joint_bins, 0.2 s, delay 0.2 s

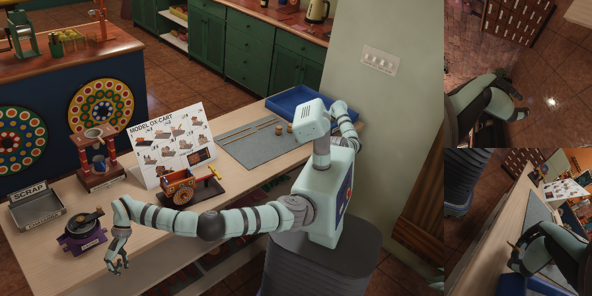R joints -9 57 57 63 138 -139 -45, 222 -673 833, 4 -2 -100, 62 79 1, 1, tips 15 29 90, 16 48 91, 5 37 54. L joints 100 81 -100 56 113 -115 105, 500 627 996, -40 0 -92, -15 -99 7, 9, tips 12 -24 104, 13 -55 105, 6 -37 62. Torso joints 194. Base. Camera -123 1178 2088, 36 -71 -60, -88 -48 4

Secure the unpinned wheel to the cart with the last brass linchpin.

117 139 107 147 149 138 162 0 128 128 128 128 128 128 128 128 128 128 128 128 128 128 128 128 29 128 128 128 128 128 128 128 128 128 128 128 128 128
